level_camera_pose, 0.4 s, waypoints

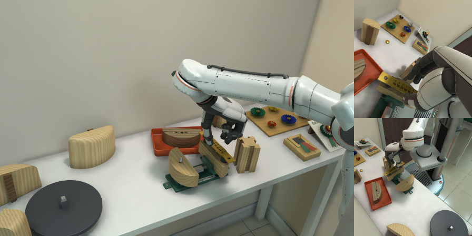R 179 737 952, 0 100 0, 89 0 45, 36, tips 21 38 177, 33 95 178, 9 95 178, -14 57 94, -31 55 85. Base. Camera 1681, 4 57 82, 100 -6 0
R545684488500600500589500545036t500500500i500500500m500500500r500500500l500500500 B500500500

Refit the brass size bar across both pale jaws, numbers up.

R545690489500600501587500549036
